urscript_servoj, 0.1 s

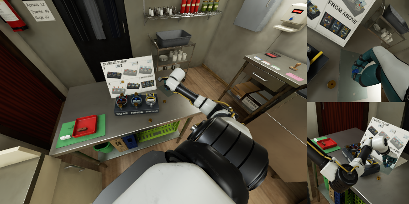R joints 0 54 100 31 -67 41, 448 -531 123, 0 0 -100, 87 -49 0, 4, tips 15 35 124, 24 55 126, 6 54 125, -10 43 56, -22 42 51. Torso joints 444. Base. Head -40 50. Camera 49 -56 683, 49 -41 -77, -64 -77 0
servoj([-0.0009, 0.9442, 1.7440, 0.5353, -1.1608, 0.7177])
rq_move(244)
set_thumb([0.015, 0.035, 0.124])
set_index([0.024, 0.055, 0.126])
set_middle([0.006, 0.054, 0.125])
set_ring([-0.010, 0.043, 0.056])
set_little([-0.022, 0.042, 0.051])
set_torso([0.444])
set_base([0.000, 0.000, 0.0000])
set_head([-0.6980, 0.8715])

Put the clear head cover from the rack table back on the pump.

servoj([0.1257, 0.7247, 1.8373, 0.2768, -1.4598, 0.8248])
rq_move(255)
set_thumb([0.016, 0.046, 0.121])
set_index([0.023, 0.049, 0.124])
set_middle([0.006, 0.048, 0.122])
set_little([-0.021, 0.042, 0.051])
set_base([0.000, 0.000, 0.0001])
